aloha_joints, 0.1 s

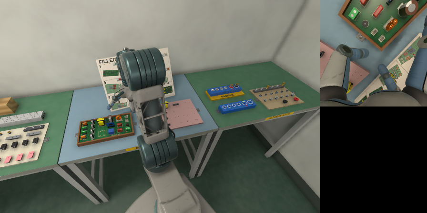R joints 12 2 11 111 -1 58 13, 560 -116 841, 1 1 -100, 90 -44 0, 36, tips 0 -27 157, 124 0 138, 0 28 157, -124 0 138. Torso joints 462. Base. Head -37 45. Camera 5 115 1436, 56 -42 -71, -60 -80 0
[0.210, 0.041, 0.186, 1.944, -0.023, 1.005, 0.225, 0.23, 0.000, -0.027, 0.157, 0.124, 0.000, 0.138, 0.000, 0.028, 0.157, -0.124, 0.000, 0.138, 0.462, 0.000, 0.000, 0.000, -0.644, 0.793]

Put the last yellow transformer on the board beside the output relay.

[0.293, 0.057, 0.190, 1.939, -0.008, 1.011, 0.097, 0.23, 0.000, -0.027, 0.157, 0.124, 0.000, 0.138, 0.000, 0.028, 0.158, -0.124, 0.000, 0.138, 0.462, 0.000, 0.000, 0.000, -0.642, 0.793]
